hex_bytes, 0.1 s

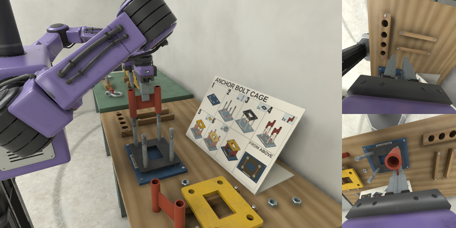R -100 302 783, 0 100 0, -37 0 93, 4. L -172 326 1018, 0 100 0, 93 0 37, 20. Base. Camera 538, 0 43 90, 100 1 0

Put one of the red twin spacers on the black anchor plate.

7FE7FA81D800800800FFF800800800800800800C90800800800
